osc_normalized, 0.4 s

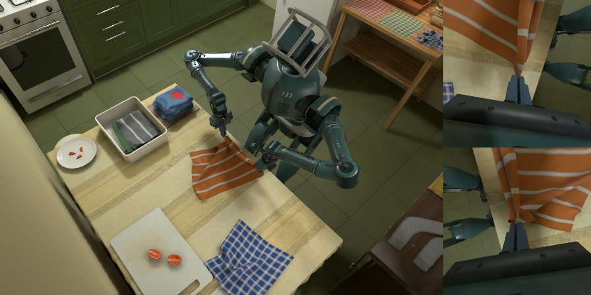R 321 -122 874, 3 25 -97, 100 1 3, 3. L 319 157 872, 3 -19 -98, -100 -1 -3, 3. Base. Camera 972 652 2180, -37 -45 -82, -78 63 1

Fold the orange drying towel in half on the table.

[-0.115, 0.002, -0.341, 0.002, 0.039, 0.008, 0.94, -0.115, 0.001, -0.344, -0.012, 0.034, -0.010, 0.94, 0.000, 0.000, 0.000]
